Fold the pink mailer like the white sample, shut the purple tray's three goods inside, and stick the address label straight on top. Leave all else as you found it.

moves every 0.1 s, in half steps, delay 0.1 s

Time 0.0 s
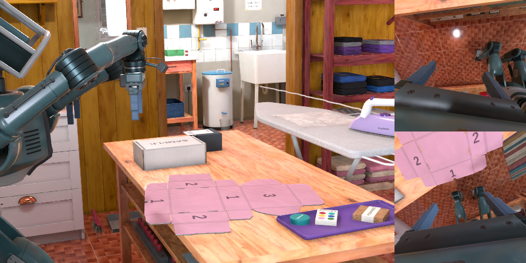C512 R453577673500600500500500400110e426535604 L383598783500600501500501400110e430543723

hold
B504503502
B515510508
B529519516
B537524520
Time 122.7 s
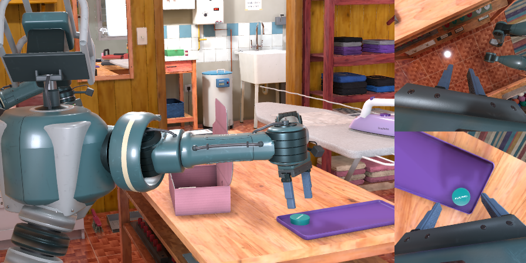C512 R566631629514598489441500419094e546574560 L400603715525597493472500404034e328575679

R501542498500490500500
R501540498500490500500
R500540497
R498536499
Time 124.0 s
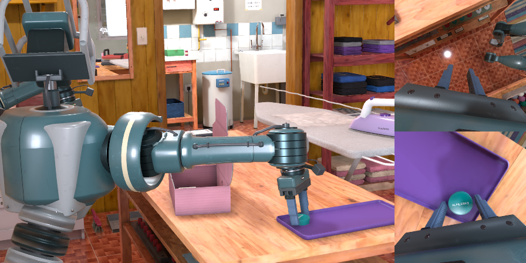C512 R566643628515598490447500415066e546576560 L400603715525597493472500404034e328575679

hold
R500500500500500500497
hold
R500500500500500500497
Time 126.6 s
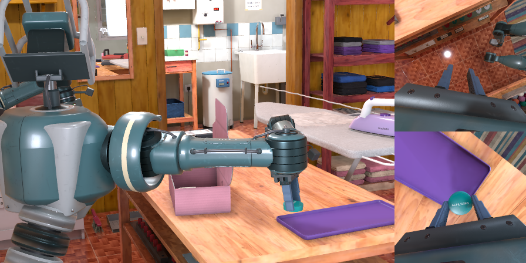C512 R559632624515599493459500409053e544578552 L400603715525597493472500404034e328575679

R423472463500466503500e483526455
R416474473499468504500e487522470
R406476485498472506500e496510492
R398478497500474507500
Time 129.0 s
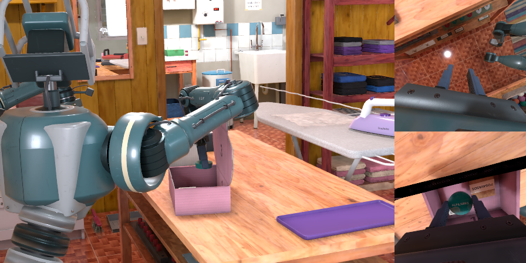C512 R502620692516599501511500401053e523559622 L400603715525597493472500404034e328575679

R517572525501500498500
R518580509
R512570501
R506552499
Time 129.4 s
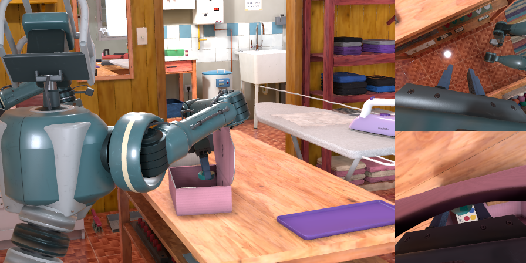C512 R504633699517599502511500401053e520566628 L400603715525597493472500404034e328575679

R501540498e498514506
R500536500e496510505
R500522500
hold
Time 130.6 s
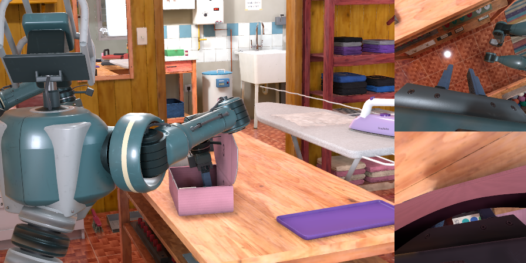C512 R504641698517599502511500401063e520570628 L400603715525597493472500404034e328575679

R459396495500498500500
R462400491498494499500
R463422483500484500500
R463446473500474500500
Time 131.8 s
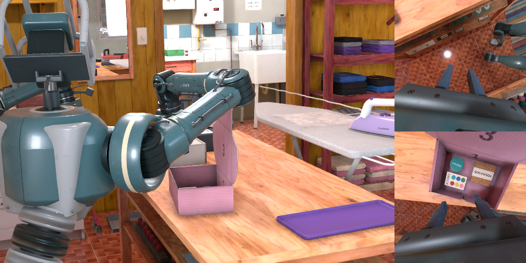C512 R481605682514598511563500422063e522551619 L400603715525597493472500404034e328575679

R465466464500462500500
R467468468500464500500
R478482479500476500500
R493494492
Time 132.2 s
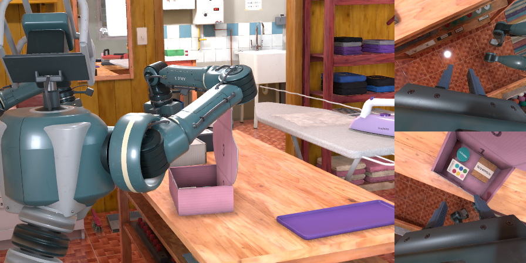C512 R474598675510598514581500442063e524548616 L400603715525597493472500404034e328575679

hold
hold
hold
B501502497
B501505492
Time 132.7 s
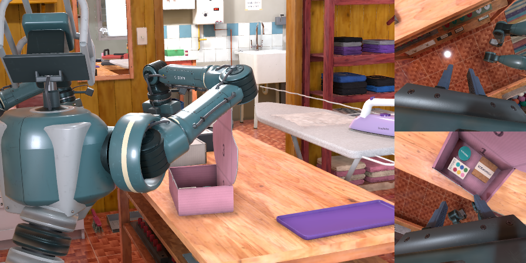C512 R474598674510598515582500443063e524548615 L400603715525597493472500404034e328575679

B502509486
B503512481
B505515475
B506519470
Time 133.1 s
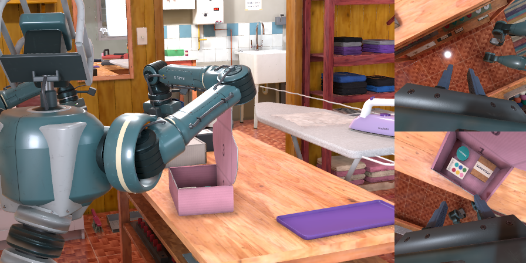C512 R475598674510598514580500440063e522548613 L402603717524597492468500405034e329575684

B507522464
B508525460
B509527456
B509530451
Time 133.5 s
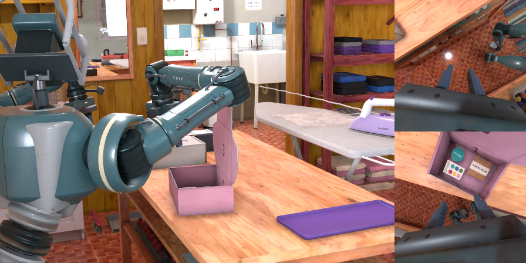C512 R477598673512598513573500432063e518548607 L409603723523597490459500409034e333575698

B510532447
B511534444
B512535442
B512537440
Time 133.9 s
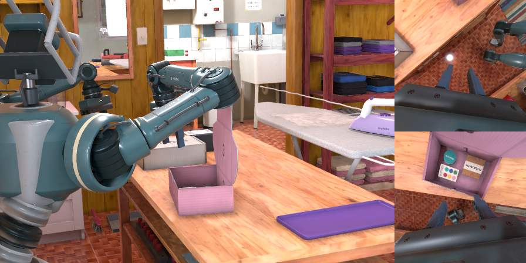C512 R480598671514598511562500422063e510548600 L420603731522597486446500416034e341575717

B513538438
B513539436
B513539435
R500500500 B513540435
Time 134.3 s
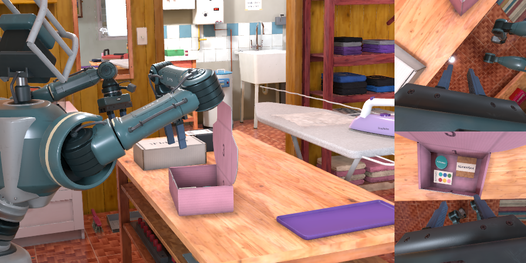C512 R482598668516598509547500412063e500548592 L435603738519597483431500427034e354575738

B513540435
B513539435
B513538437
B513537439
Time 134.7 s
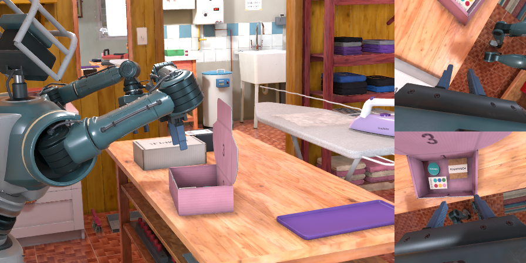C512 R484598664517598506532500405063e487548586 L449603741516597480420500440034e372575757

B512536441
B511534444
B510532447
B510530451
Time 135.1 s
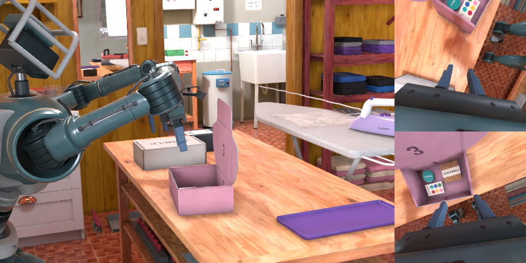C512 R486598660518598502512500401063e475548583 L467603742511597477410500457034e392575772

B509528455
B508526459
B507522463
B506519469
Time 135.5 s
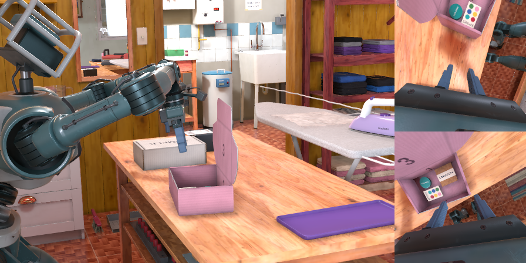C512 R487598657518598500499500400063e466548582 L479603741508597476405500469034e409575780

B504516474
B503513480
B502509485
B502505491
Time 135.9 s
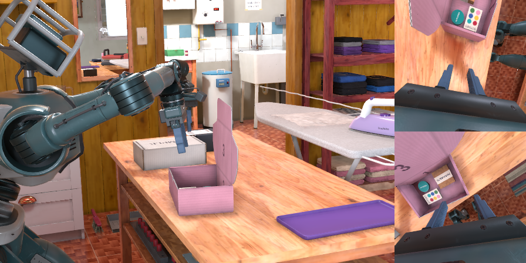C512 R487598655518598499491500400063e460548582 L485603740506597475403500477034e419575784

hold
hold
hold
hold
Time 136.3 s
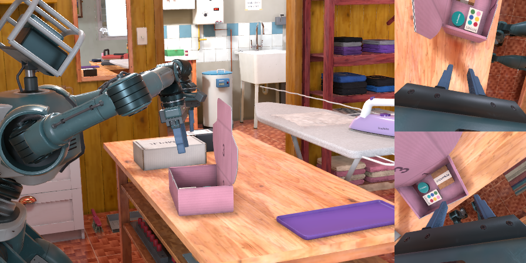C512 R487598654518598498489500401063e459548582 L487603739506597475402500479034e421575785

R503500500500502500478 L501500498500500500507
R512496494506514502500 L506494495500500497500
R521492488512528504500 L513488490501502496500
R526490485514536505500 L517484487502502494500
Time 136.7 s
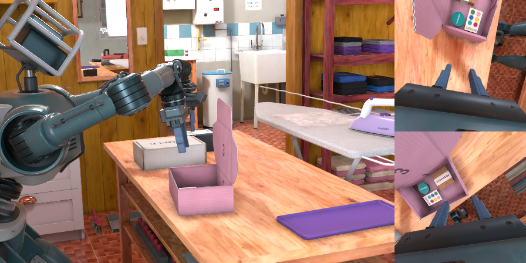C512 R488598654517599499486501401049e459548582 L488603739506597475402501479041e421575785

R526490485514536505500 L517484487500502493500
R526490485514536505500 L517484487500502493500
R526490485515536503500 L517484487500502493500
R528492486515536503500 L515486486502502494500
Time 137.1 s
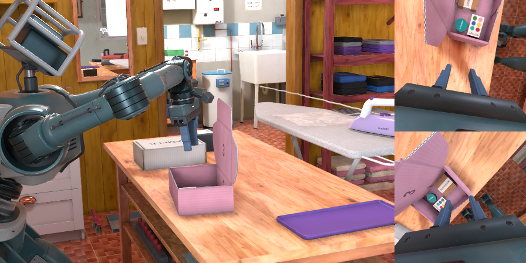C512 R494596651514599505460510409041e458550578 L491599736511596475402506480041e424574783

R528492486516536505500 L515486486502502494500
R528490486515536506500 L517486487500502493500
R528490486514536505500 L517484487500502493500
R528490486514536505500e493498490 L517484487500502493500
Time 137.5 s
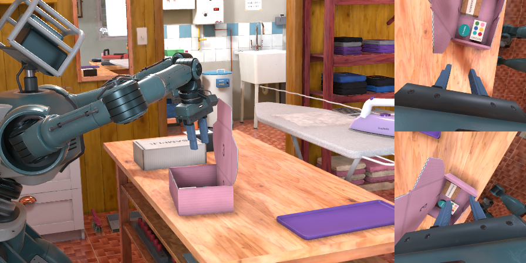C512 R500594648512598513437518424041e457551575 L495596733515596476402511482041e426572781

R528490486515536503500 L518486486500502493500
R528488486515536503500 L517486487502502494500
R528490486514536505500 L517484487502502494500
R531490485514536505500 L515484486500502493500
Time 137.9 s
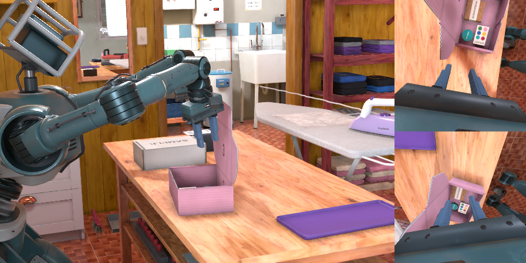C512 R505592645513597519421522443041e456552573 L498593731519595476403515483041e428571778

R531490485514536505500 L515486486500502493500
R530490487514534505500 L518486489
R531490488512532507500 L524488488500502500500
R536492495508526513500 L531492488500500510500
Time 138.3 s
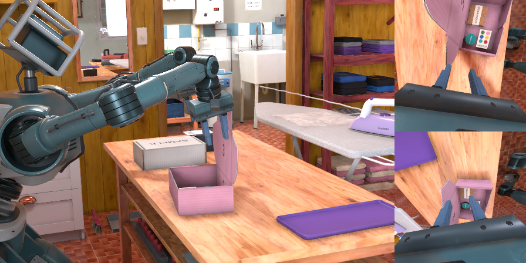C512 R511590642515596525408523467041e456553572 L501590728523595477403519485041e431569776

R539496504502518521500 L538498489497500520500
R542502514498510526500 L542504491497500525500
R540510520497504528500 L537514490497500525500
R525526521497500520500 L522528487498500516500
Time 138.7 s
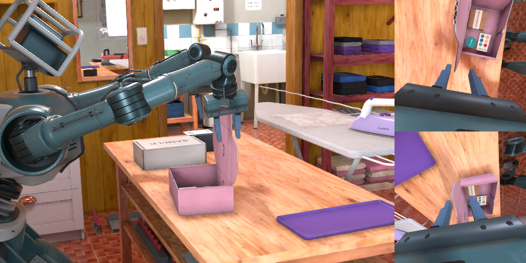C512 R520589643505596527402510485041e461553581 L509589726511596475401507485041e439566765

R509544519 L510542487
R500552513 L504550488e498522509
R499550512500500500500 L501548488500500500500
R500532507 L500530493
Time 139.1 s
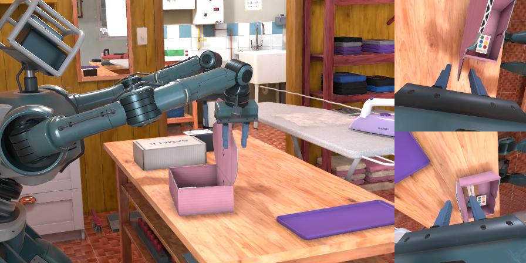C512 R523595646496597525401500485041e465557589 L512595724504597474401500485041e443569760

R499512504 L500512497
hold
hold
hold
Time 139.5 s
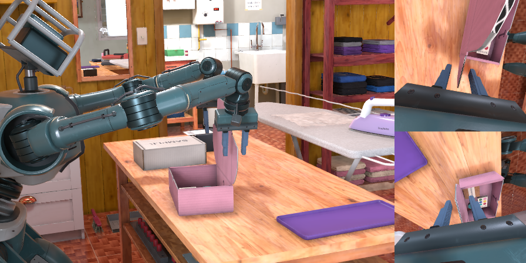C512 R522600648496597525401500485041e465558589 L512601722504597474401500485041e443570760

R500500497500502500460 L501500498500500500460
R498500496500504500500 L500500497500496500460
R492500497500518497500 L492500497500482497464
R486500499502532494500 L485500497499468494500
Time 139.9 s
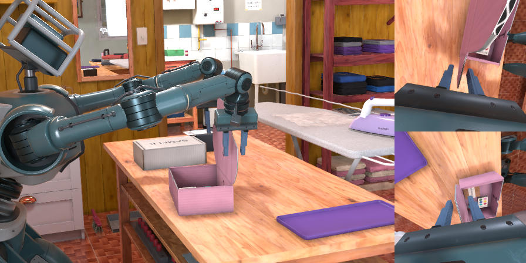C512 R522601647496597525401500486032e465558588 L512601722504597474401500484027e443570760

R480500500502538494500e478484459 L481500496500462493500
R480500500504538495500e479482465 L482500494499462494500
R482502501504538495500 L484502495499462494500
R483502503504538495500 L484502495498462496500
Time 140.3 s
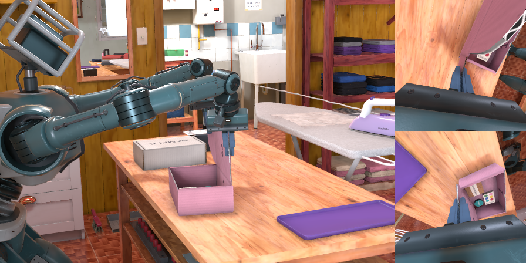C512 R519601647505596526400503508003e461555580 L509601721513596476407504464002e438572767

R483502503504536495500 L485502494498462496500e481494523
R483502503504536495500 L486502492498462496500e484492518
R485502504504538495500 L484502491498462496500
R484502505505538496500 L484502491498462496500
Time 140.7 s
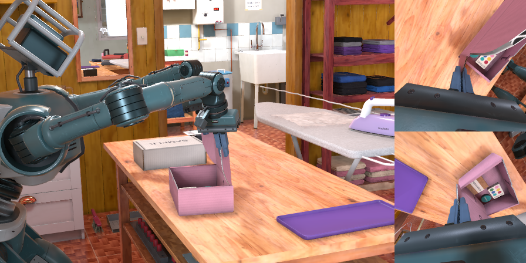C512 R515601648517595525407507537002e458553575 L506601720524595481422507437002e434572772

R485502507505538496500 L487502490496464495500
R485502507505538496500 L488504489496464495500
R487504508505536496500 L488504489496462495500
R486504509505536496500 L488504489496462495500
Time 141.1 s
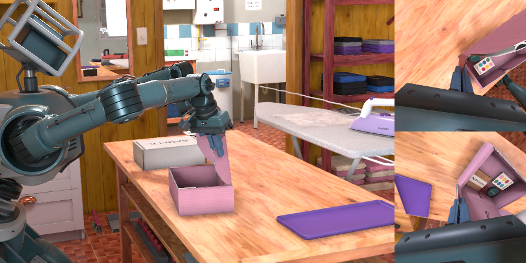C512 R513601649526594523419508558002e456551573 L503601718531594485439508421002e433572774

R486504509505536496500 L490504487496464495500
R487504510505536496500 L490504487496464495500
R487504510505536496500e496478512 L491504486495464494500
R489504512508536496500 L493504485494464495500
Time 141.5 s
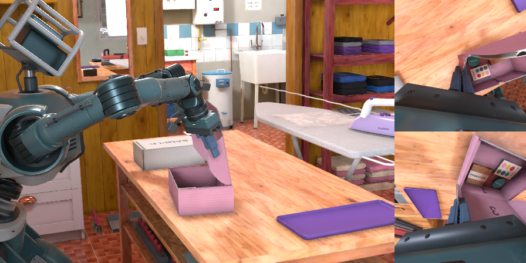C512 R509602650536592518440508580002e455548574 L501602715539592493466508406002e432571774

R489504512507536498500 L493504485494464495500
R490504513508536496500 L493504485494464495500
R490504513508536496500 L495506484494466495500
R492504514508536496500 L495506484492466494500e511492486
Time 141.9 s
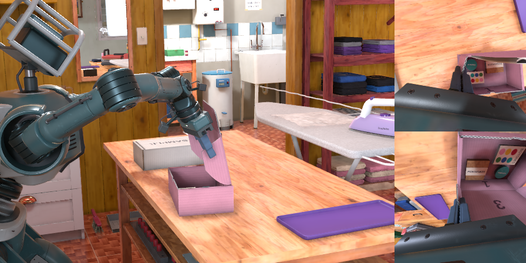C512 R507603652543590513463504593002e454544577 L499603713544590501493504400002e434571773

R492504514508536496500 L496506485492464494500
R492504514508532493500 L496506485493468492500
R485512507507520483500 L487514488496480482500
R479520502504508471500 L479522492501494471500
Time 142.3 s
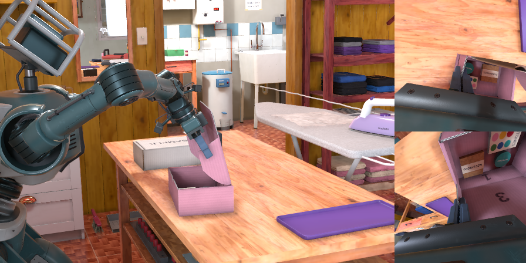C512 R505604655549587506489499599002e455541581 L498604710548587508519499402002e436570770

R474526498503500465500e492492497 L473526493505500464500
R474528498503498465500 L475530494505502464500
R477530498502498464500 L476532495505504464500
R480530497501496466500 L478532496506506465500
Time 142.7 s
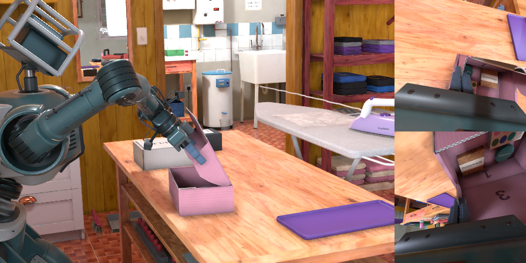C512 R501608654569572509492496600002e454541580 L494608709568572513522497402002e434574773

R482530497497492468500 L482532497508508469500
R486526495495490474500e517518517 L486528499511510476500e494520508
R493516500495494484500 L491518498508508486500e497508508
hold
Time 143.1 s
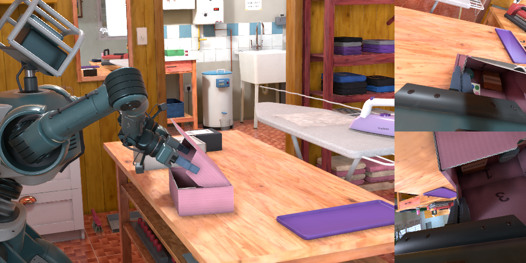C512 R497614653584553512486498599002e458545583 L490613709584553514517499401002e432579775

L500506497
hold
L500506497500502503538
hold
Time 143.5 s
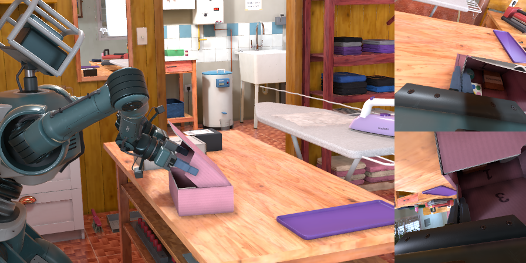C512 R497614653585551513486499599002e458545584 L490614709585551514516500401002e432580775

L500504497
R501502498 L500500500500502500500
hold
hold
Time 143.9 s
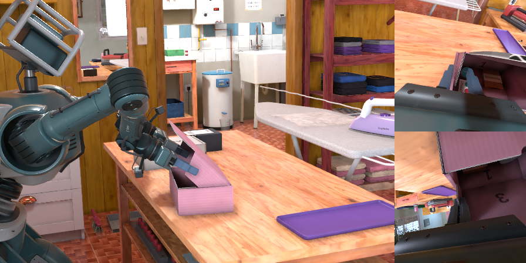C512 R497614654585551513485500599002e458545584 L489615708585552513515500401031e432580775

hold
hold
L493496500500500503500
L464478495500500510500
L432458492499500519500
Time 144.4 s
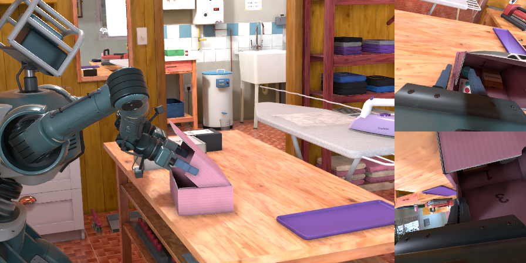C512 R497614653585551512485500599002e458545584 L488614708584553512514500401040e432580776

L424454491497500528500e498458499
L434460491497500535500e500458497
L447468488498506536500e498462496
L455474484502512534500
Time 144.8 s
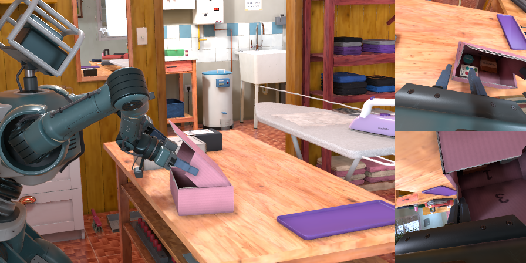C512 R497614653585551512485500599002e458545584 L473605706571569510514500401040e432572775

L467480478507526530500
L477488471513538527500
L482494467515546523500
L485496464515548521500
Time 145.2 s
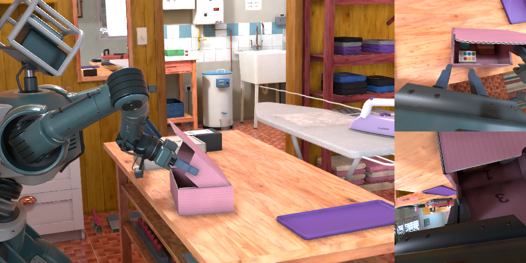C512 R497614653585551512485500599002e458545584 L467601701556583502492507401040e432567774

L489496464515550521500
L489498464515552521500
L492500467515552521500
L494500468516552519500
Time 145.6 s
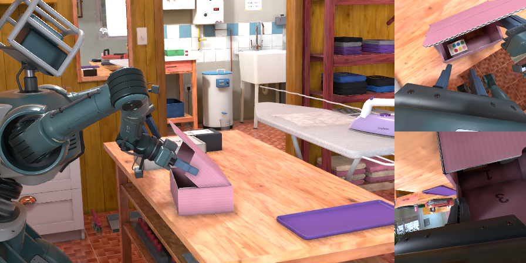C512 R497614653585551512485500599002e458545584 L464601693542591492455513412040e434566771

L497500468516550519500
L499502467516550522500
L503504470516552522500
L506506472516552519500
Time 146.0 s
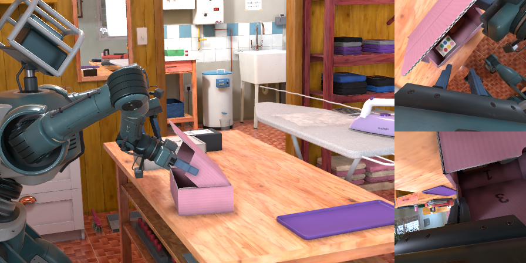C512 R497614653585551512485500599002e458545584 L464601686524597491424512436040e439566765

L507508473516552519500
L507508473516552519500
L509508474514548518500e519488454
L513510480511540516500e511476461
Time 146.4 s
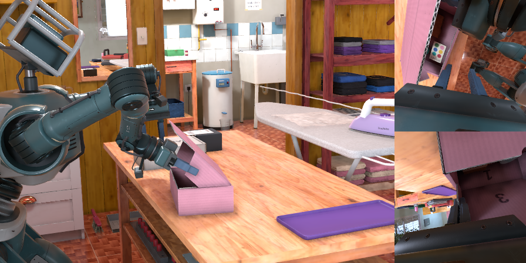C512 R497614653585551512485500599002e458545584 L465602681507600496405505470040e445567755

L514518488507526510500e506482475
L512526497504512505500e504502491
L503530500
L493530500
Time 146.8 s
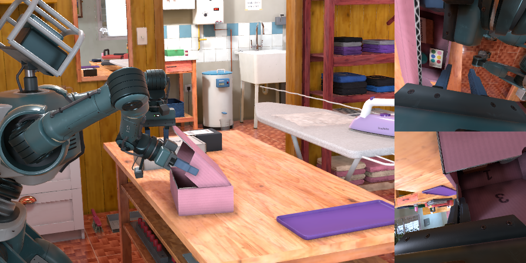C512 R497614653585551512485500599002e458545584 L468606678500600500401500485040e447565749

L491520498
L497510500
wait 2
R499500502500498503515
hold
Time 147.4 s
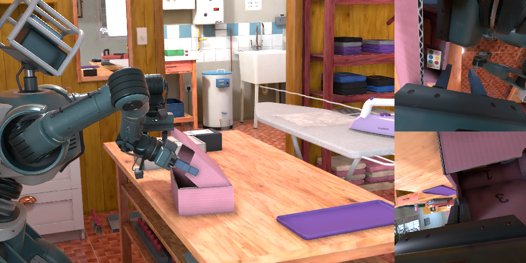C512 R497615653586550512486501599002e459545584 L466609678501600500401501486040e447566750

hold
hold
R480488497502502501500
R443464493
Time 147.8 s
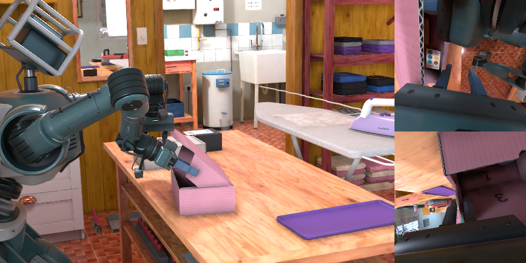C512 R496615653585551513485500599017e458545584 L466609678500600500401500486040e447567750

R437458471498504509500e464464468
R466472435496504522500e439476418
R496492415495500531500e427512377
R513500412492494534500e429548368
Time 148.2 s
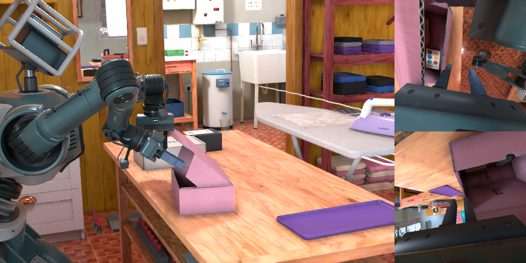C512 R487608647581557510487500599017e451540576 L466610679500600500401500485040e447567750

R524504433484482528500e448562399 L497506500
R538508466476466519500 L492512501
R548512493468454513500 L489518502500502500500
R554512508464446508500e514506508 L489520502
